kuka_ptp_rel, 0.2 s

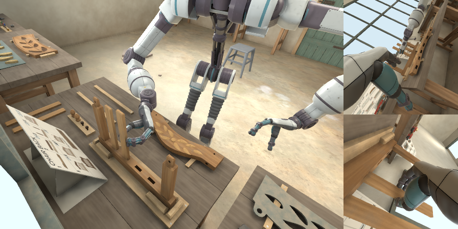R joints 33 37 -48 111 -52 -26 -3, 710 -95 897, 97 -23 -1, 23 97 1, 30, tips 22 32 153, 34 82 155, 9 83 154. L joints 48 94 -109 115 53 58 -41, 299 411 806, 73 -24 -64, -26 78 -58, 119, tips 21 14 152, 33 -129 154, 9 -130 154. Torso joints 508. Base. Camera 1083 277 1465, -69 -33 -65, -49 87 7

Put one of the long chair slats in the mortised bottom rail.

R: PTP_REL {A1 -0.35, A2 -0.32, A3 0.27, A4 -0.45, A5 -0.75, A6 0.41, A7 0.43}
R: GRIP(15.5)
